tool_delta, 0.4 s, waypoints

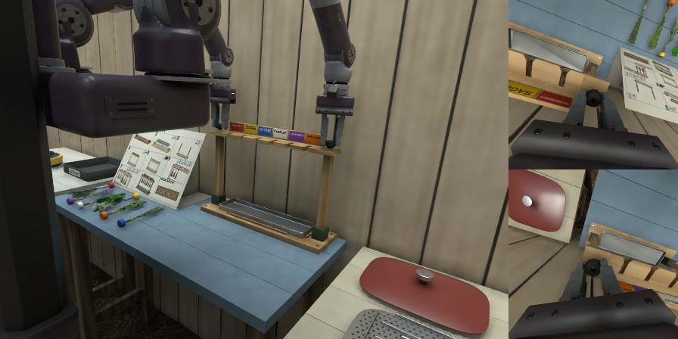R 218 144 868, 0 100 0, -99 0 14, 28. L -112 144 1113, 0 100 0, -88 0 47, 28. Base. Camera 1277, 1 26 96, 100 -5 0

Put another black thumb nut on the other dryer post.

R500500502500500611490 L501500502500500611490 B500500500
